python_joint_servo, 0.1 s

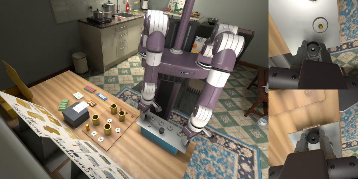R joints -13 38 34 100 0 7 128, 385 -117 101, 0 0 -100, -90 43 0, 29. L joints -8 48 29 80 0 23 -128, 479 131 99, 0 0 -100, -69 72 0, 29. Torso joints 868. Base. Camera 928 -77 746, -75 -16 -64, -26 96 6
right.servo_j([-0.220, 0.668, 0.589, 1.753, 0.000, 0.129, 2.236])
right.gripper.move(0.029)
left.servo_j([-0.140, 0.838, 0.499, 1.396, -0.007, 0.406, -2.232])
left.gripper.move(0.029)
torso.move(0.868)
base.move(0.000, 0.000, 0.000)

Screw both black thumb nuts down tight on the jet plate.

right.servo_j([-0.225, 0.663, 0.598, 1.751, -0.047, 0.121, 2.794])
right.gripper.move(0.021)
left.servo_j([-0.141, 0.835, 0.501, 1.397, -0.006, 0.406, -2.730])
left.gripper.move(0.021)
